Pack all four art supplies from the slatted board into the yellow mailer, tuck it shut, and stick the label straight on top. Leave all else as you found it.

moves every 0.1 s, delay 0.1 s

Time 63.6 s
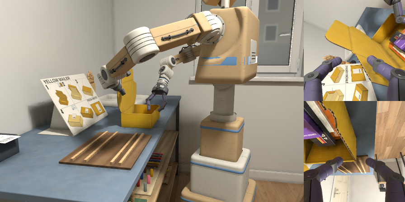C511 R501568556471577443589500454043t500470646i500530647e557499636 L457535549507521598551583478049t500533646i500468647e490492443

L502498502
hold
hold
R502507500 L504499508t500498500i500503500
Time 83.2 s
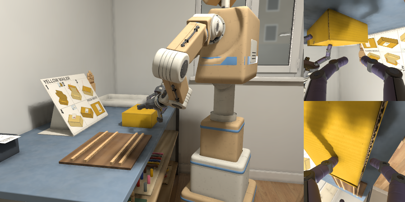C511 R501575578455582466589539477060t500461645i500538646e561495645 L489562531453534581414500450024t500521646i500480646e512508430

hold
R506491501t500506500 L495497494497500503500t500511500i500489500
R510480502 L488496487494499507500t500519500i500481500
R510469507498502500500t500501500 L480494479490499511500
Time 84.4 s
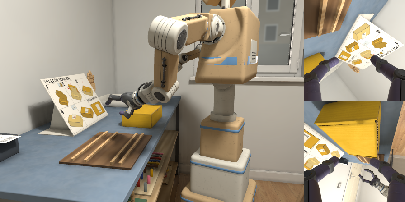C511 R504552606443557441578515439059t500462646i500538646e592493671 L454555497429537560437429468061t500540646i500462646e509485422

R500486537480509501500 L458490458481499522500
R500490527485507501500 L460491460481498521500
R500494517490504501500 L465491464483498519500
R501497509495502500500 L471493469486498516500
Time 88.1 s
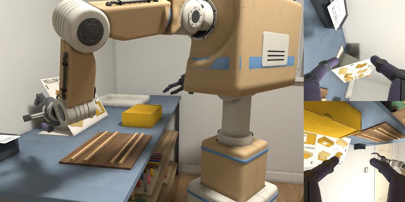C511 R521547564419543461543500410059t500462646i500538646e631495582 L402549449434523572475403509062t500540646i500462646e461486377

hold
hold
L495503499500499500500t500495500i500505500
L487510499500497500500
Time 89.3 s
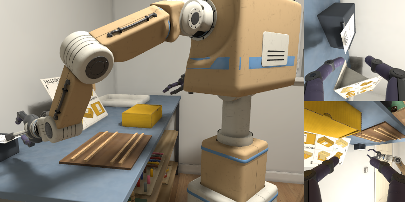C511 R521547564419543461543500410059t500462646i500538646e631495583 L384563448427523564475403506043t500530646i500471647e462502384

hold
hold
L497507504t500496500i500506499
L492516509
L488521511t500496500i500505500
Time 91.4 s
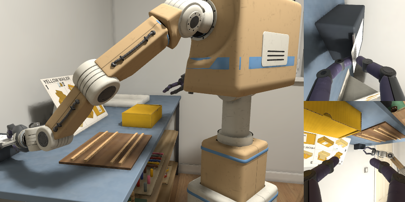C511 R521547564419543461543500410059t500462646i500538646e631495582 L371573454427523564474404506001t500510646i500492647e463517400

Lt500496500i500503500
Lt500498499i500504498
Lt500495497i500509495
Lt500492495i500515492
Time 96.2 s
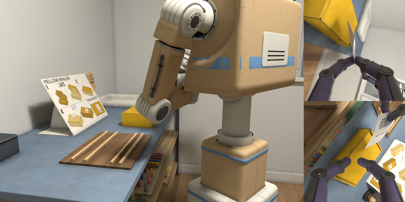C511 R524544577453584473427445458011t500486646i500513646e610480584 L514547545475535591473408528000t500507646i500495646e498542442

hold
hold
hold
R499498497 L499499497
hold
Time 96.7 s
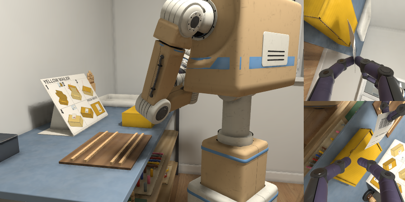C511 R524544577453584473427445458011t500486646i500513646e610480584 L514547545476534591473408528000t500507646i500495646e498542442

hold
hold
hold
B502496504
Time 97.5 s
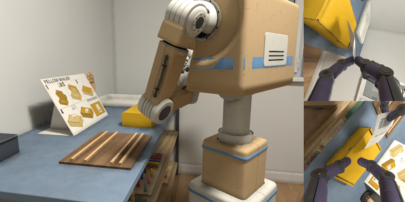C511 R520544582455584470430446453011t500486646i500513646e605480594 L512547548470534589471408526000t500507646i500495646e503542445

B524452550
B527447557
B530442562
B532438566
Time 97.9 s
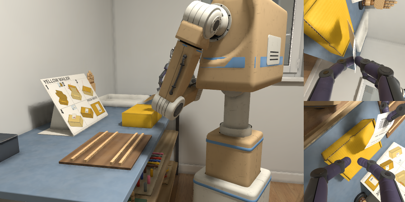C511 R511544594460584463438445443011t500486646i500513646e593480620 L509547560456534583467408521000t500507646i500495646e515542457

B533437567
B532438566
B531441563
B530444560
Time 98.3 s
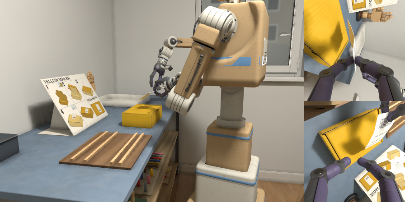C511 R499544606467584457449445434011t500486646i500513646e578480642 L502547572443535575464408515000t500507646i500495646e524542469

B526449553
B523455548
B518464538
B513473529
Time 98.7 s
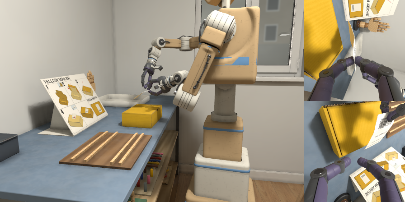C511 R485544615474584452460445426011t500486646i500513646e554480665 L494547582432535564462408509000t500507646i500495646e534542485

B508483518
B504492508
hold
hold
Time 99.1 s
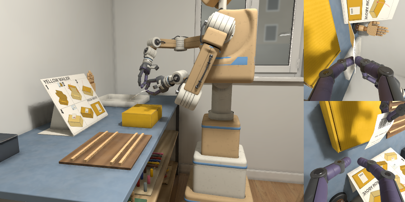C511 R482544616476584451463445425011t500486646i500513646e549480669 L492547583430534562462408508000t500507646i500495646e535542488

hold
hold
hold
hold
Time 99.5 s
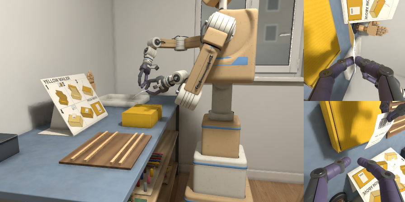C511 R482544617476584451463445425011t500486646i500513646e550480669 L492547584430535562462408508000t500507646i500495646e535542489

hold
L503504498500502500500
R501499498 L505510497500504500500
R502504491500501500500 L507516495500505498500
R502511483500503500500 L508519495500505496500
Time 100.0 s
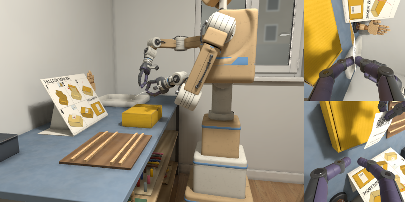C511 R482544616475584451463445425011t500486646i500513646e550481669 L493550583432535564462408510000t500507646i500495646e534542484

R502517474500504500500 L508519496499503493500
R500521467500505500500 L506518497497501490500
R495520461 L505517497497500489500
R489518457500502500500 L505517498497501489500
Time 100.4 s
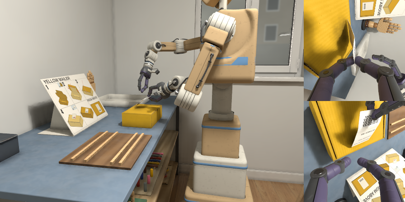C511 R482552605473584453458446427011t500486646i500513646e546487664 L496559582438544566452413513000t500507646i500495646e533541481

R486513460 L505515498497501490500
R486508467501501501500 L505511498497500491500
R490505476 L504506498
R494502485
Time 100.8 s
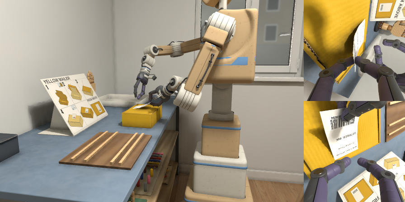C511 R476558589473584453457446428011t500486646i500513646e539490652 L497565582445554564441421516000t500507646i500495646e533541479

R498501492
hold
R501499500
R501498500
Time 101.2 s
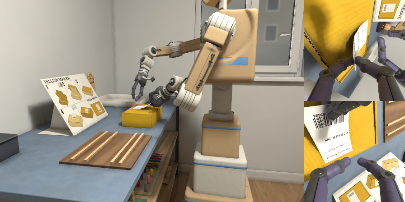C511 R474559587472584453457446428011t500486646i500513646e538491650 L497566581445554564441421516000t500507646i500495646e533541479

hold
hold
R501498500 L502499500
R501498501 L502499501
hold
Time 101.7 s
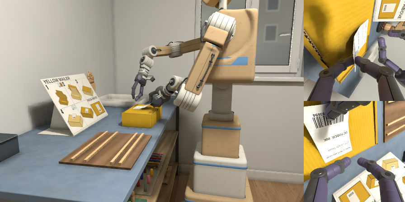C511 R474559587472584453457446428011t500486646i500513646e538490650 L498566582445554564441421517000t500507646i500495646e533541479

hold
L501498500
hold
R502504499
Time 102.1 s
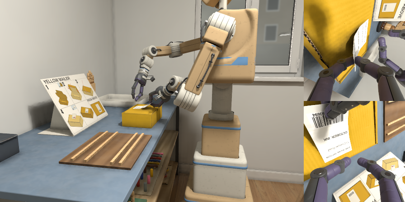C511 R474559587472584453457446428011t500486646i500513646e538490650 L497566582445554564441421517000t500507646i500495646e533541480

R504514499500499500500
R504519499
R503518500
R503514500
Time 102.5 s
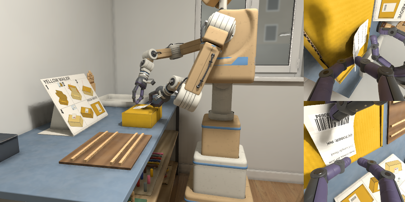C511 R475566587473584453458446427011t500486646i500513646e538494650 L497566582445554564441421517000t500507646i500495646e533541480

R502510499
R501509499
R501509500
R502508500
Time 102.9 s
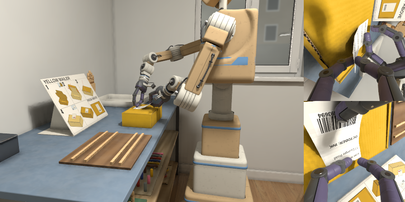C511 R475569587473584453458446427007t500489644i500513646e539496649 L497566582445554564441421517000t500507646i500495646e533541480

R501506500t500494503
R501504499t500491504
Rt500489505
Rt500487506
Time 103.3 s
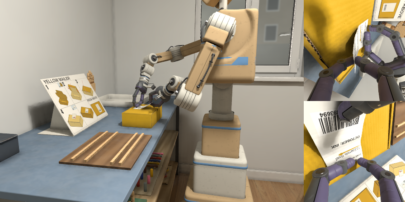C511 R475570587472584453458445427003t500493642i500513646e539497649 L497566582445554564441421517000t500507646i500495646e533541480

R502504499t500485506
R502505499t500484507
R502506499t500483507
Rt500481507
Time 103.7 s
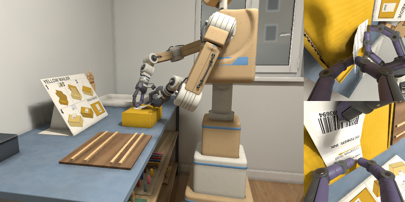C511 R475570587472584453458445427004t500492643i500513646e539497649 L497566582445554564441421517000t500507646i500495646e533541480

Rt500480507
Rt500478507
Rt500477507
Rt500476508 Lt500495498i500506498
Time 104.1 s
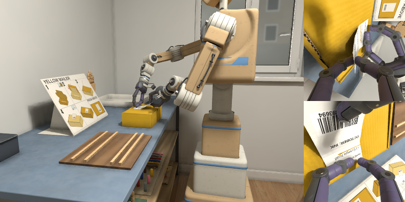C511 R475570587472584453458445427005t500491643i500513646e539497649 L498566582445554564441421517000t500507646i500495646e533541480

R502507500t500475508 L501497499t500499500i500501500
Rt500474508 Lt500502500i500498500
L502497499t500504500i500496500
Rt500474507 L503497499t500508499i500491499
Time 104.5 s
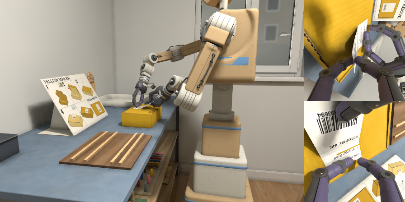C511 R475569587472583453459445428007t500490644i500513646e539497649 L498565582445554564441421516000t500509646i500492647e533541480

L504496499t500506500i500491499
Li500493498
Rt500473506 L506497499i500496498
L507497498
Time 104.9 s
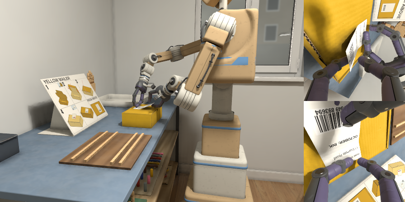C511 R475569587472584453459445427007t500490644i500513646e539497649 L498565582445554563441421516016t500515646i500483647e533541480

L507497498
Rt500473507 L507497498i500501498
L507498498
Rt500473507 L508498498i500502498
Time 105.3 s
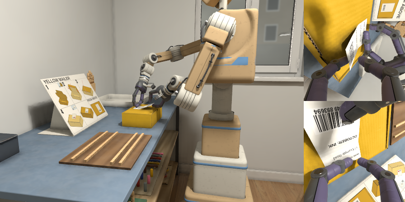C511 R475569586472583453459445428008t500489644i500513646e539497649 L498565582445554564441421516016t500515646i500482647e533541480

L508498498i500503498
L508498498500501499500i500503498
Rt500472507 L508498498i500503498
L508498498
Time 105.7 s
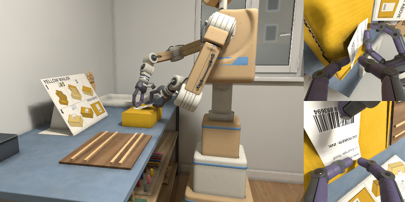C511 R475569586472583453459445428008t500489644i500513646e539497649 L500565581446554564441421517013t500515646i500485646e533541480

L505498498i500501500
Li500500501
hold
hold
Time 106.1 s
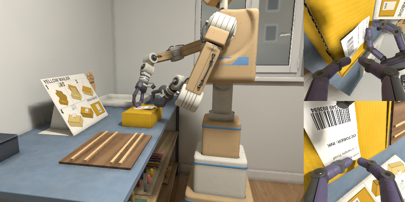C511 R475569586472583453459445428008t500488644i500513646e539497649 L502564581446554564441421517013t500515646i500486646e534541480

Li500500501
hold
Rt500472507
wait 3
R503508502 L506500498502502499500
R503505502 L513501496505505499500
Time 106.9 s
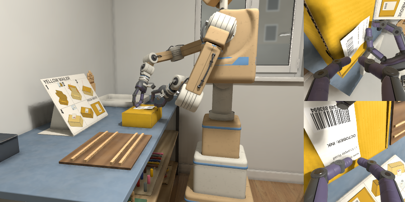C511 R475569586472583453459445428008t500488645i500513646e539497648 L502564581446554564441421517013t500515646i500486647e534541479

L520502494507509499500
R504506503 L525503494509511498500
Rt500474505 L525509494509512497500
Rt500475505 L522515495508511498500
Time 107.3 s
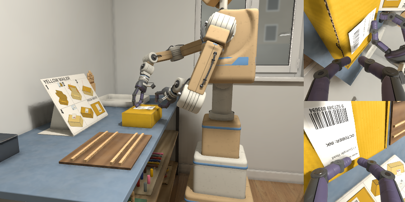C511 R475568586472583453459445428010t500486646i500513646e539496649 L509566579454549574441421516013t500515646i500486647e535541470

L514522497505507498500
Rt500476504 L505525499
Rt500477504 L500525500
L498520501
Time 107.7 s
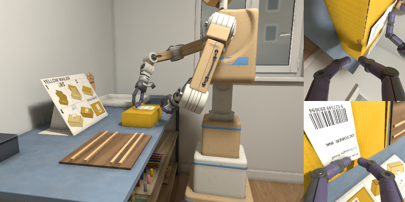C511 R475568586472583453459445428011t500486646i500513646e539496649 L514574578463544582440421516013t500515646i500486647e536540464

R507507503 L495512502
R510507502t500478505 L494506503
R515507501e503502505 L496501502
R519507499
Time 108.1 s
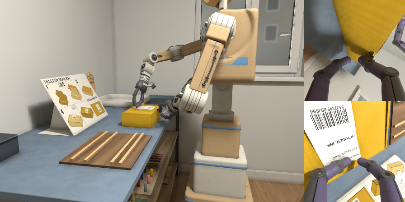C511 R475569586471583453459445428011t500486645i500513646e539497650 L512580578463544582440421516013t500515646i500486647e536540465

R521507497t500479505
R522507495
R523507495500499498500t500480505
R524507495t500481505
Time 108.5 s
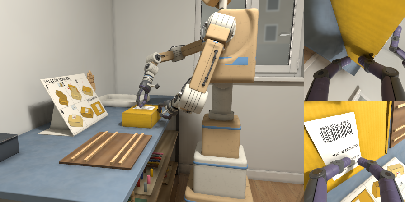C511 R481569585471583453459445428011t500485645i500513646e542497653 L512580579463545582440421516013t500515646i500486647e535540465

R526508494t500481506
R526508495 Lt500500501
R524507495
R522507495t500482505
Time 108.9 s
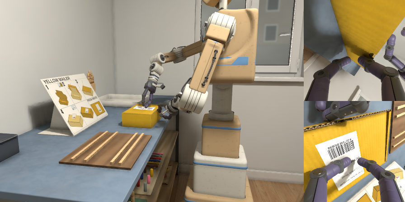C511 R490569583472583453459445427011t500486646i500513646e545500657 L512580579463545582440421516012t500515646i500486647e535540465

R521507495
R520507496t500483505 Lt500501500
R516506497
R512504498
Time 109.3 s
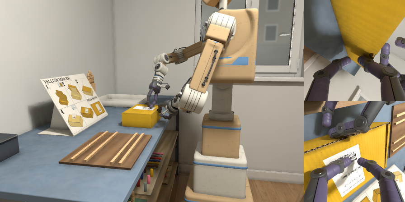C511 R496569581472584453459445427010t500486646i500513646e547501658 L512580579463545582440421516012t500514646i500486647e535540465

R507493499
R502482500t500484504
R488479501e490482497 Lt500501500
R473482500t500502499
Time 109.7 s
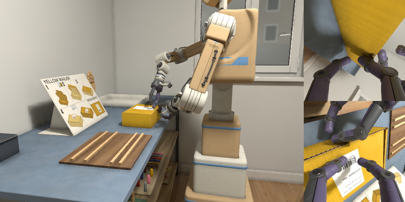C511 R498566581473584453458446427023t500474650i500513646e546500659 L512580579463545582440422516012t500515646i500486647e535540465

R459491500t500512497
R453498500t500514496
R456505501
R464511501
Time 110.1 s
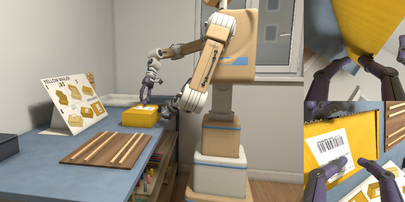C511 R481563581474584453458446427014t500483647i500513646e538494649 L512580579463545582440422516012t500515646i500486647e535540465

R479518501
R493521501t500501500 Lt500502501
R503514500
R508506499
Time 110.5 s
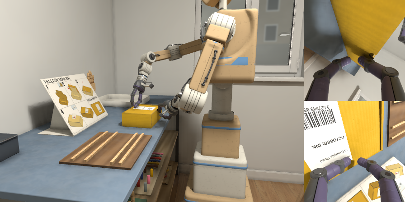C511 R473569582473584453458446427007t500490644i500513646e536496643 L512580579463545582440421516013t500515646i500486647e535540465

R515503496t500494503 Lt500501500
R520502494t500492504
R526502494t500490504
R528502493t500489504
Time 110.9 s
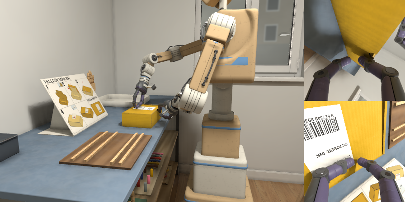C511 R478570580472584453459445427005t500491644i500513646e539498648 L512580579463545582440421516013t500515646i500486647e535540465

R529503493t500488504
R529503493t500488504e508505510
R529503493t500487505e507505509
R527504494t500486505e507506507
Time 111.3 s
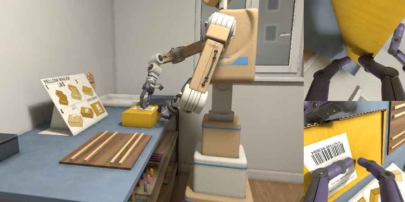C511 R489570577472584453459445427007t500489644i500513646e542500652 L512580579463545582440421516013t500515646i500486647e535540465

R524504495t500486505e506506506
R520502496t500485505
R514491497t500485505
R506480501
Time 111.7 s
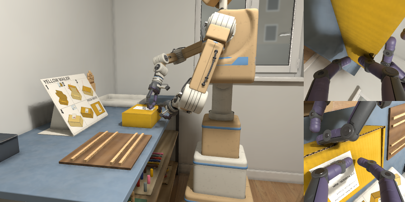C511 R496569575472584453459445427008t500488645i500513646e543501654 L512580579463545582440422516013t500515646i500486647e535540465

R491478510t500490502
R478482520t500504498 Lt500500501
R468491529t500510497
R462498534t500510497
